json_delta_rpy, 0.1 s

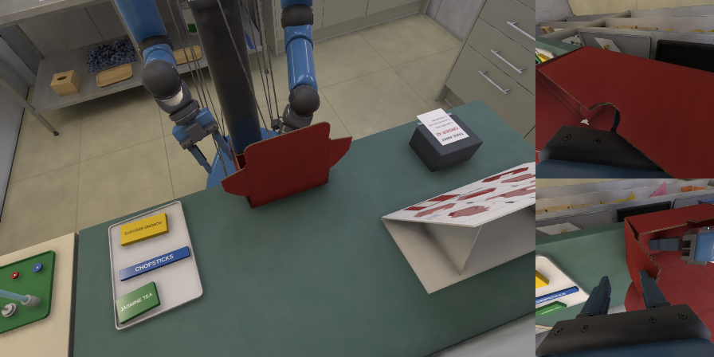R 458 -145 946, 49 25 -84, -12 97 22, 51. L 488 -26 840, 39 -59 -71, 29 81 -52, 0. Base. Camera 931 -118 1514, -55 10 -83, 32 94 -10

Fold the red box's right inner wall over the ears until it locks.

{"right": {"position": {"x": 7.6, "y": 9.7, "z": -0.4}, "rotation": {"roll": -3.2, "pitch": -0.6, "yaw": -1.7}, "grip": 0.59}}
